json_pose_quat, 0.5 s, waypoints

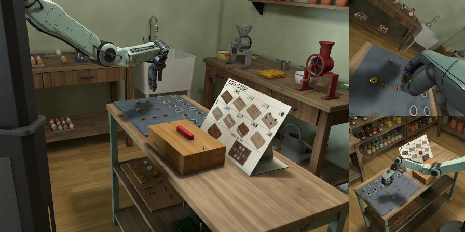R 730 -359 147, 0 -1 -100, 97 23 0, 20, tips 20 37 148, 31 76 150, 8 77 149, -14 52 67. Base. Camera -1001 -586 674, 93 6 -37, 8 -100 4
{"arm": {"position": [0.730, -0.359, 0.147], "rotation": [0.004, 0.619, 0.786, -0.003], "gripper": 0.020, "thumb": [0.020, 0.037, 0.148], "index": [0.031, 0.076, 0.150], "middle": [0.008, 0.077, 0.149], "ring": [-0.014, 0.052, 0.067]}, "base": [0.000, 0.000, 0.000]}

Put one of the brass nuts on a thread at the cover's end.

{"arm": {"position": [0.615, -0.403, 0.149], "rotation": [0.001, 0.590, 0.807, 0.000], "gripper": 0.004, "thumb": [0.021, 0.047, 0.145], "index": [0.030, 0.069, 0.148], "middle": [0.008, 0.072, 0.147]}}
